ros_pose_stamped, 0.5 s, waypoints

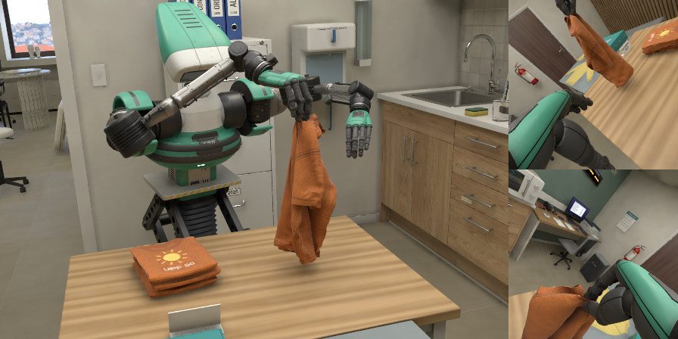R 552 55 404, 36 16 -92, 85 36 39, 0, tips 15 35 125, 22 48 125, 9 51 127, -13 47 121, -27 49 110. L 389 350 226, 17 -18 -97, -69 68 -25, 96, tips 15 12 123, 21 -106 124, 4 -106 125, -13 -107 122, -28 -104 102. Base. Camera 1564 -676 641, -83 48 -28, 51 86 -4
right_pose: {position: {x: 0.5522, y: 0.0545, z: 0.4041}, orientation: {x: 0.541, y: 0.817, z: 0.168, w: 0.110}}
right_gripper: {position: 0.0000}
right_thumb: {thumb_x: 0.0154, thumb_y: 0.0349, thumb_z: 0.1247}
right_index: {index_x: 0.0218, index_y: 0.0479, index_z: 0.1249}
right_middle: {middle_x: 0.0089, middle_y: 0.0512, middle_z: 0.1270}
right_ring: {ring_x: -0.0125, ring_y: 0.0472, ring_z: 0.1212}
right_little: {little_x: -0.0271, little_y: 0.0493, little_z: 0.1096}
left_pose: {position: {x: 0.3891, y: 0.3501, z: 0.2265}, orientation: {x: -0.381, y: 0.916, z: -0.116, w: 0.045}}
left_gripper: {position: 0.0960}
left_thumb: {thumb_x: 0.0151, thumb_y: 0.0120, thumb_z: 0.1231}
left_index: {index_x: 0.0211, index_y: -0.1057, index_z: 0.1242}
left_middle: {middle_x: 0.0040, middle_y: -0.1062, middle_z: 0.1253}
left_ring: {ring_x: -0.0125, ring_y: -0.1069, ring_z: 0.1215}
left_little: {little_x: -0.0281, little_y: -0.1044, little_z: 0.1022}
base: {forward: 0.0000, left: 0.0000, turn_left: 0.000}

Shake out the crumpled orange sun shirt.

right_pose: {position: {x: 0.5582, y: 0.0451, z: 0.4891}, orientation: {x: 0.585, y: 0.771, z: 0.201, w: 0.152}}
right_thumb: {thumb_x: 0.0196, thumb_y: 0.0707, thumb_z: 0.1075}
right_index: {index_x: 0.0187, index_y: 0.0302, index_z: 0.1163}
right_middle: {middle_x: 0.0045, middle_y: 0.0392, middle_z: 0.1205}
right_ring: {ring_x: -0.0125, ring_y: 0.0478, ring_z: 0.1211}
right_little: {little_x: -0.0270, little_y: 0.0492, little_z: 0.1096}
left_pose: {position: {x: 0.3888, y: 0.3499, z: 0.2266}, orientation: {x: -0.381, y: 0.916, z: -0.116, w: 0.045}}
